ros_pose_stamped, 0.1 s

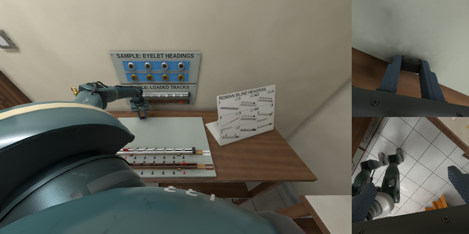R 267 -329 489, 0 0 -100, 0 -100 0, 110. L 414 630 39, 0 0 -100, -81 59 0, 28. Base. Head 40 43. Camera 93 53 613, 56 47 -68, 64 -77 0
right_pose: {position: {x: 0.2672, y: -0.3289, z: 0.4893}, orientation: {x: 1.000, y: 0.000, z: -0.001, w: 0.002}}
right_gripper: {position: 0.1100}
left_pose: {position: {x: 0.4143, y: 0.6300, z: 0.0387}, orientation: {x: -0.452, y: 0.892, z: -0.001, w: 0.001}}
left_gripper: {position: 0.0280}
base: {forward: 0.0000, left: 0.0000, turn_left: 0.000}
head: {pan: 0.697, tilt: 0.749}

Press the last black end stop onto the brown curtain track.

left_pose: {position: {x: 0.4141, y: 0.6272, z: 0.0607}, orientation: {x: -0.452, y: 0.892, z: -0.001, w: 0.001}}
left_gripper: {position: 0.0170}
base: {forward: 0.0002, left: -0.0002, turn_left: 0.000}
head: {pan: 0.695, tilt: 0.748}
